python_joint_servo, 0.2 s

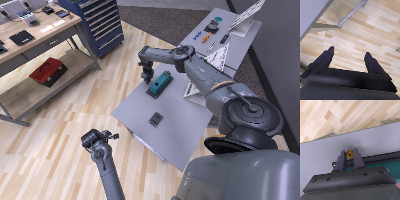R joints 69 48 -99 42 -63 8 -86, 517 -553 36, 0 0 -100, -13 -99 0, 24. L joints 15 -9 -31 84 15 -101 52, 464 -8 62, -1 -5 -100, -56 83 -3, 94. Torso joints 548. Base. Camera 193 -55 813, 24 -40 -88, -86 -52 0
right.servo_j([1.197, 0.846, -1.720, 0.737, -1.092, 0.142, -1.494])
right.gripper.move(0.024)
left.servo_j([0.268, -0.161, -0.546, 1.463, 0.262, -1.764, 0.902])
left.gripper.move(0.094)
torso.move(0.548)
base.move(0.000, 0.000, 0.000)

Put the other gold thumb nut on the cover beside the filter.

right.servo_j([1.301, 0.953, -1.764, 0.937, -1.147, 0.120, -1.720])
right.gripper.move(0.000)
